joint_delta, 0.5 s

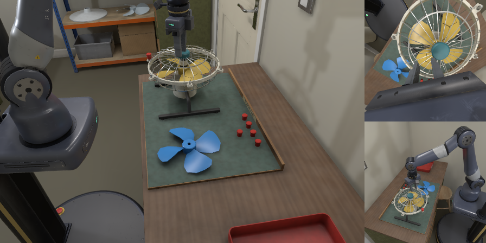R joints -30 32 79 0 69 53, 470 233 1060, 0 0 -100, 39 92 0, 31. Torso joints 553. Base. Camera 474 -633 1465, -1 77 -64, 100 -2 -4

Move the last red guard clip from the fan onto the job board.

R360474568503459639500
